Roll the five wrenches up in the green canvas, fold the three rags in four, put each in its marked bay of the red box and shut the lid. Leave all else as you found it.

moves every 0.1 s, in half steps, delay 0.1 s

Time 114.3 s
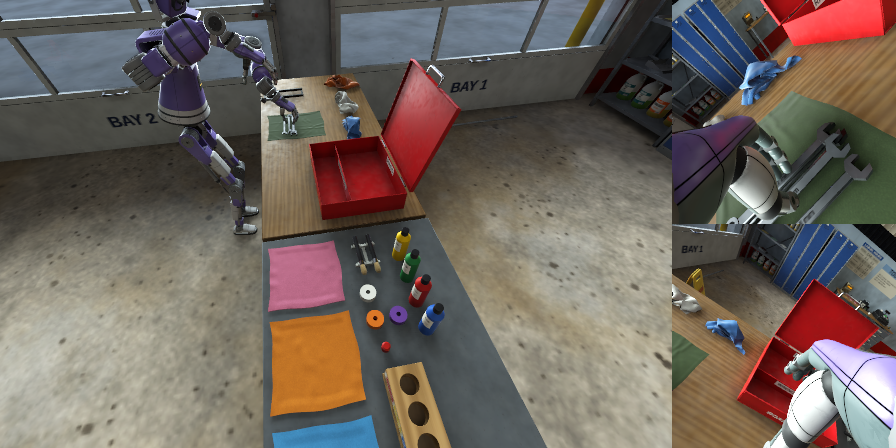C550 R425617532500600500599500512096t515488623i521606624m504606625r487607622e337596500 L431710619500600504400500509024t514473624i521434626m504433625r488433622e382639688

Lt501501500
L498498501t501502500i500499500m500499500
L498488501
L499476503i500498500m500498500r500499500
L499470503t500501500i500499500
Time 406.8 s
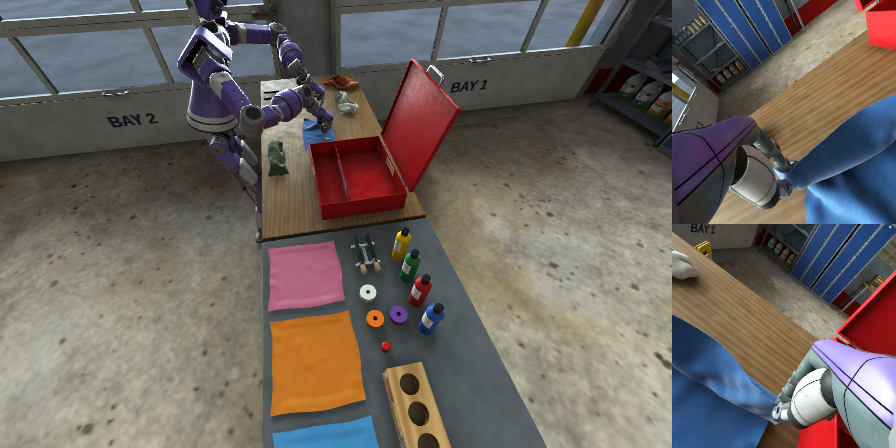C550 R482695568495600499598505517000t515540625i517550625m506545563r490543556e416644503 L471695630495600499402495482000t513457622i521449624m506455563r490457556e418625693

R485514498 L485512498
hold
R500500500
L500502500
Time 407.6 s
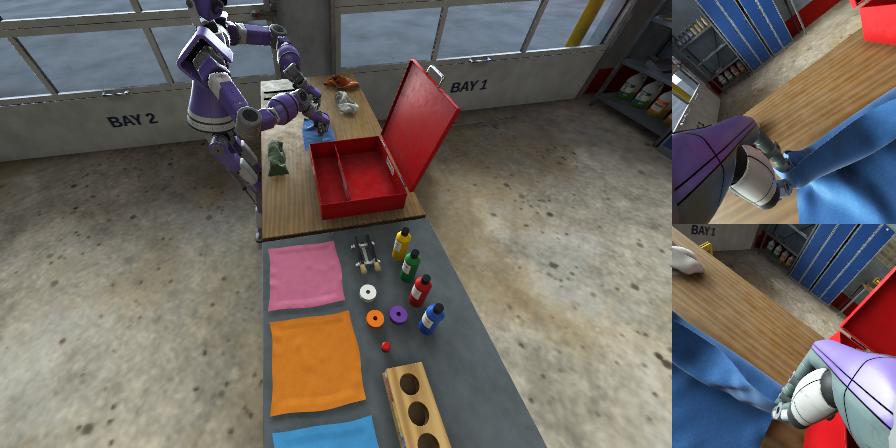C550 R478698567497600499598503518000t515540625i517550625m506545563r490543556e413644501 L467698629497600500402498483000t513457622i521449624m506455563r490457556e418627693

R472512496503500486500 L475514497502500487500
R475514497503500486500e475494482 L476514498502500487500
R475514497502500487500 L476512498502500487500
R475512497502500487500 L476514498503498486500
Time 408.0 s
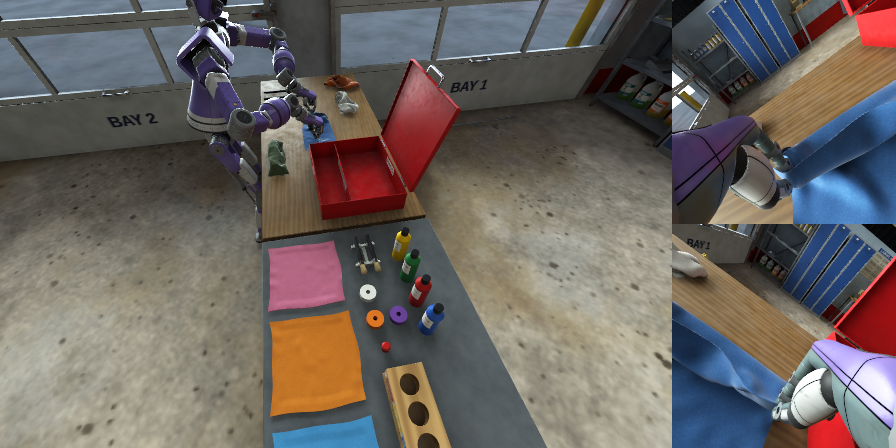C550 R473701566508600502598492518000t515540625i517550625m506545563r490543556e407644496 L462701629508600501402508483000t513457622i521449624m506455563r490457556e416631694

R475512497502500487500 L476514498502498487500
R477514497503500489500 L479514496502500487500
R482514497503500489500 L485514498503500489500e499512494
R485516498501500490500 L485516498502500492500
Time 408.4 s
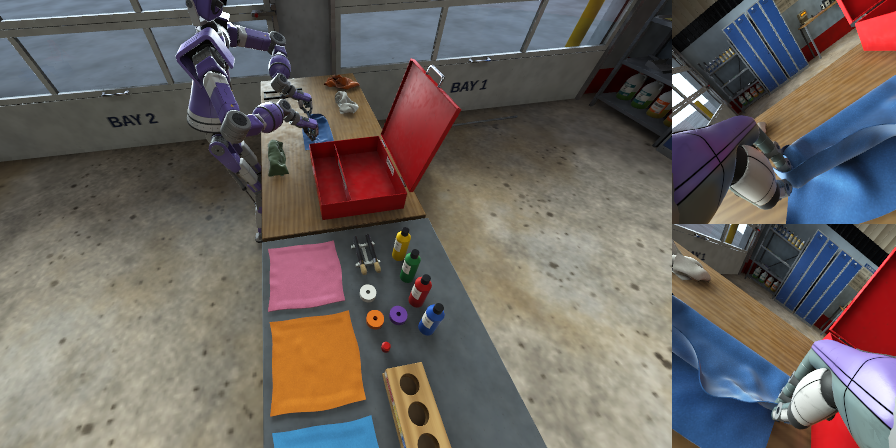C550 R468703565517599503597483517000t515540625i517550625m506545563r490543556e402644494 L457704628517598503403517482000t513457622i521449624m506455563r490457556e414636693

R485516498501500490500 L486514499501500490500
R484514500502500492500 L486516499501500490500
R483514499502500492500 L486514499502500492500
R483516499501500490500 L486514499502500492500
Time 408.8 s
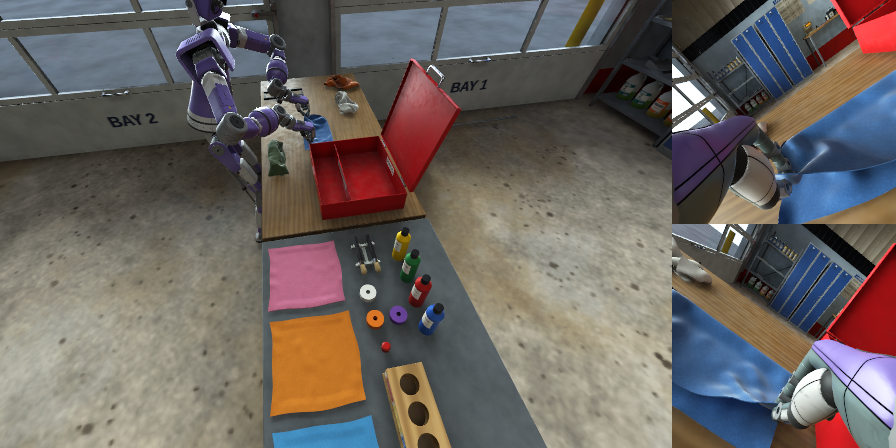C550 R465706565524597505595476517000t515540625i517550625m506545563r490543556e398645493 L454707628524597504405524482000t513457622i521449624m506455563r490457556e413639692

R485514498501500490500 L486516499501500490500
R487512498502500492500 L488514500501500490500
R490512499502500492500 L492512498502500492500
R493512500500500493500 L493512497501500495500
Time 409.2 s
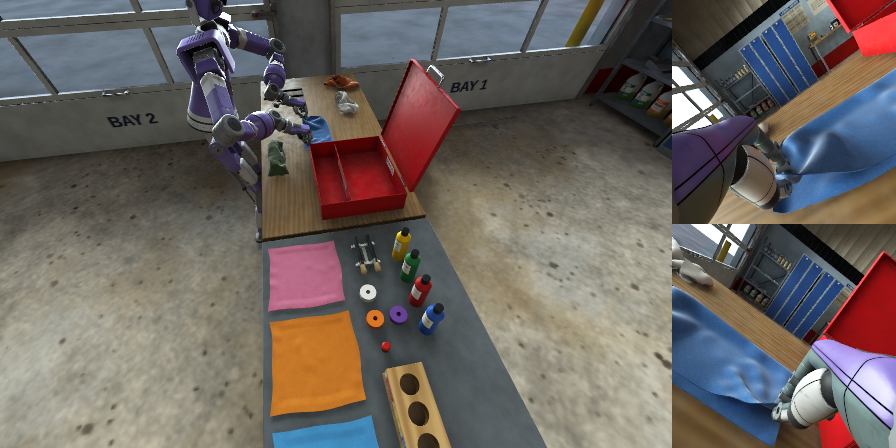C550 R462709565531595506594469517000t515540625i517550625m506545563r490543556e394647492 L452710628531595505407531483000t513457622i521449624m506455563r490457556e412643691

R493512500501500495500 L495512499501500495500
R496508500 L496506500
L497502499
hold
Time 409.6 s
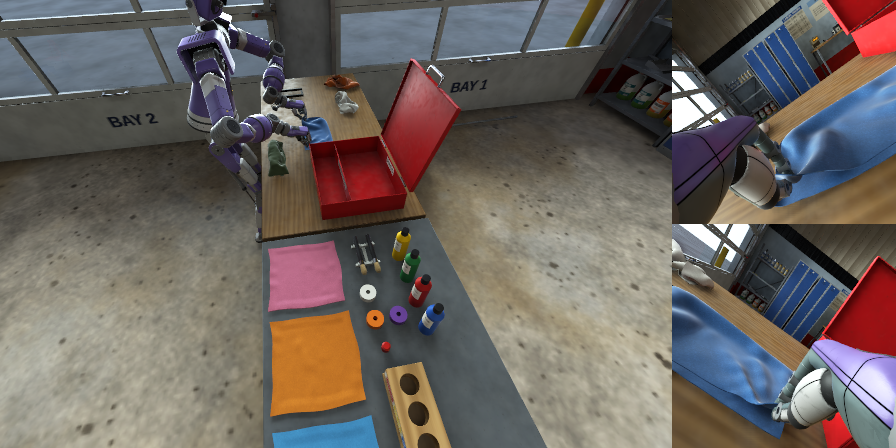C550 R461711565534594507592466517000t515540625i517550625m506545563r490543556e392648492 L451712627534594506408534483000t513457622i521449624m506455563r490457556e411646690

hold
R496500498 L497500502
R493502497 L493500504e501496502
R491502496 L491502505e501496502
R492502498499502498500 L492502502
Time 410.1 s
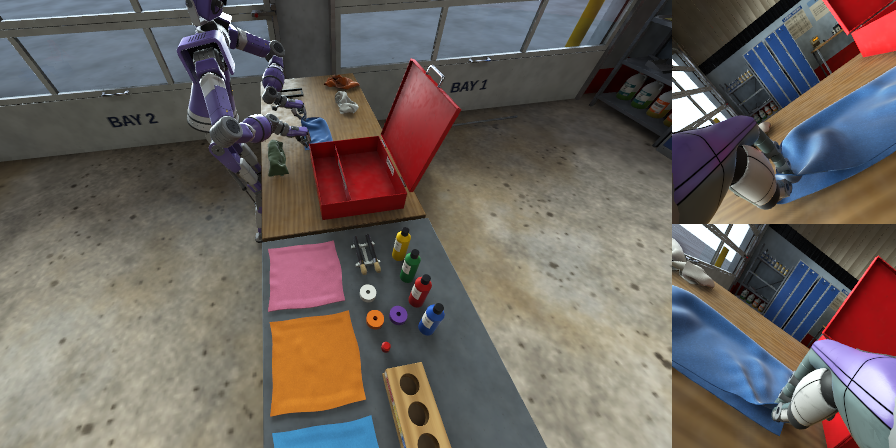C550 R460712564534594507592466517000t515540625i517550625m506545563r490543556e392648492 L450712628534594506408534483000t513457622i521449624m506455563r490457556e411646690

R495502499
R497500499500500500500
R500500500
hold
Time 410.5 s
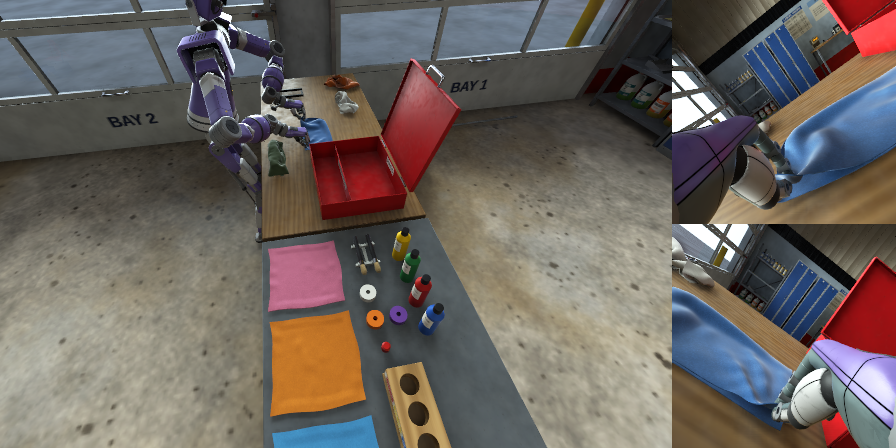C550 R459712564534594506592465516000t515540625i517550625m506545563r490543556e391648492 L449712628534594506408534483000t513457622i521449624m506455563r490457556e411646690

hold
Rt502517494i502486494m500500502r500500502 Lt504491497i498510495m500500502r500501502
Rt501506497i500498498m500499507r500498506 Lt503500500i496502499m500501506r500501505
Rt500498499i499506500m500499507r500499507 Lt503506502i496495501m500503509r500504507
Rt500497499i499506500m500500506r500499506 Lt504507503i497494502m500501508r500502508
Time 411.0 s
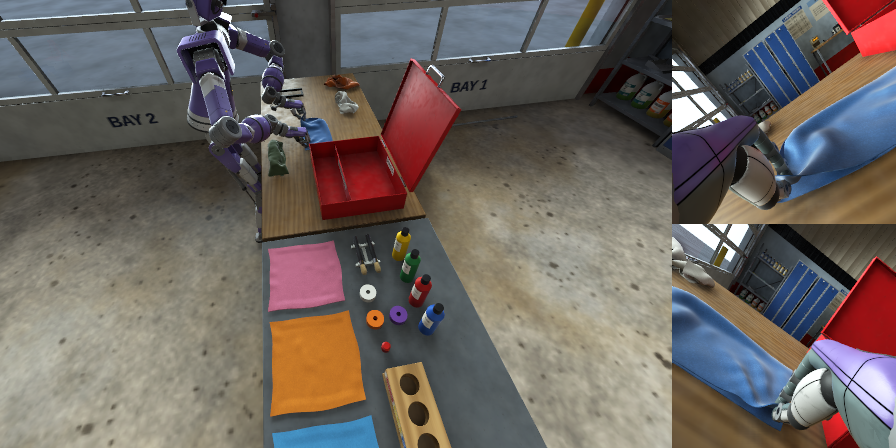C550 R459712564534594506592465516000t514539625i517552625m506544567r490541560e391648492 L449712628534594506408534483000t511458622i518448624m506456567r490458559e411646690

Rt501497500i499505500m500500506r500499505 Lt505506502i498495501m500500506
Rt501496500i500504500m500499503 Lt502505501i498495501m500499502
Ri499504500m500500502 Lt500503500i499497500m500499501
Ri500502500
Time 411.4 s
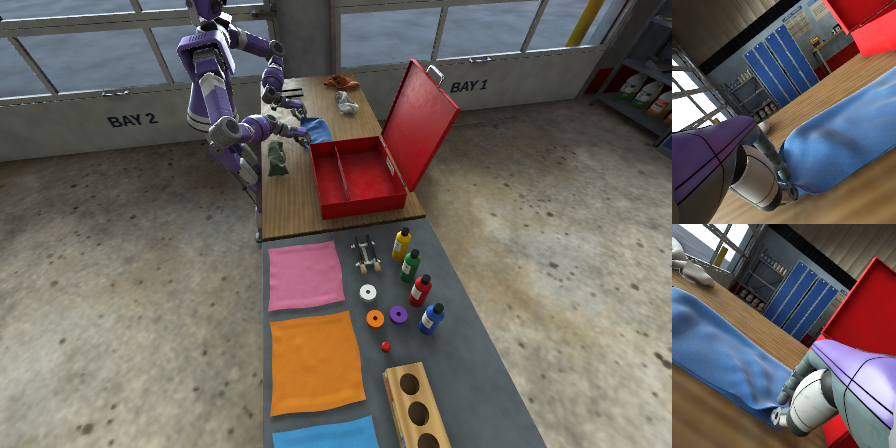C550 R459712564534594506592465516000t515535624i516558625m506543574r490540566e391648492 L449712628534594506408534483002t516466625i516441626m506457574r490460566e411646690

hold
Rt500497500i500503500 Lt500501500i500499500
Lt500502500i500497500
hold
Lt500502500
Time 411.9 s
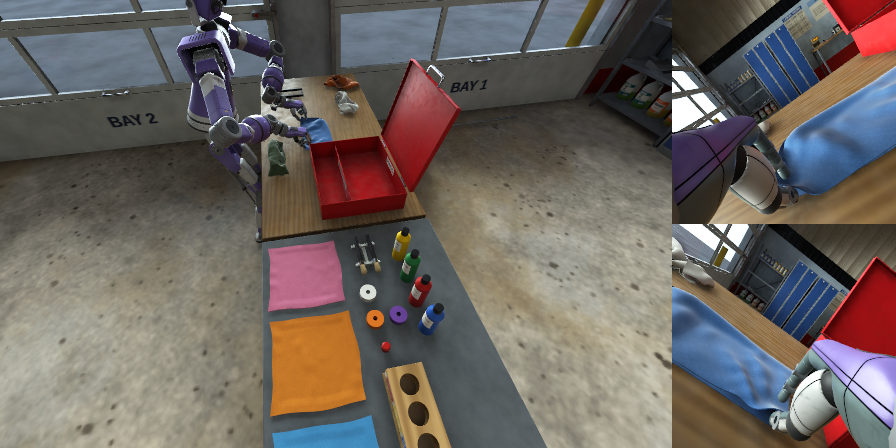C550 R459712564534594506592465516006t515532624i516562625m506544574r490540566e391648492 L449712628534594506408534483005t515468625i516439626m506456574r490460566e411646690

Rt500497500i499503500 Lt500502500
Lt500503500i500497500
hold
Li499498500
hold
